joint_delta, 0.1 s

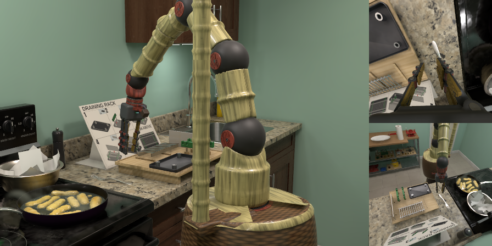R joints -3 16 22 92 6 40 -8, 651 58 129, 15 8 -99, -13 99 6, 36. Torso joints 273. Base. Camera -945 851 579, 82 -54 -20, -55 -83 0

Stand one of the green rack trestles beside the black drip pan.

R544472510527548456586500 B500500500
